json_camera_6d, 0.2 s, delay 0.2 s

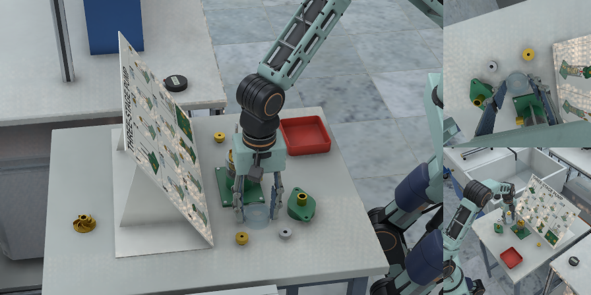R 72 128 1500, 1 78 62, -99 10 -11, 57. Base. Camera 1059, 0 -78 -62
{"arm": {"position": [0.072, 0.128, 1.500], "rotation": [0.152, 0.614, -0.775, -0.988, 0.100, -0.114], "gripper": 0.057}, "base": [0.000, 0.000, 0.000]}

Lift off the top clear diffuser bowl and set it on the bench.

{"arm": {"position": [0.072, 0.129, 1.501], "rotation": [0.152, 0.614, -0.774, -0.988, 0.100, -0.115], "gripper": 0.071}, "base": [0.000, 0.000, 0.000]}
